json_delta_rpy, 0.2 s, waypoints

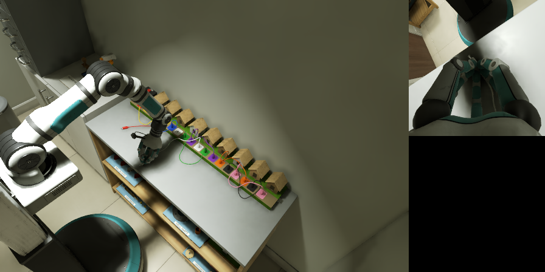R 472 -58 20, -58 -2 -82, 82 5 -58, 11, tips 0 -14 147, 12 -4 147, 9 10 147, -9 11 147, -13 -4 147. Base. Camera 15 -776 1203, 51 39 -77, 66 -75 6

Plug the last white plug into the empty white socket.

{"arm": {"position": {"x": 0.0, "y": 0.1, "z": -0.5}, "thumb": {"thumb_x": 0.0, "thumb_y": 0.1, "thumb_z": 0.1}, "index": {"index_x": 0.3, "index_y": 0.2, "index_z": 0.1}, "middle": {"middle_x": -0.5, "middle_y": 1.3, "middle_z": 0.2}, "ring": {"ring_x": 2.0, "ring_y": 0.4, "ring_z": -0.1}, "little": {"little_x": -0.4, "little_y": 0.2, "little_z": 0.1}}, "base": {"forward": 0.0, "left": -0.2, "turn_left": 0.0}}
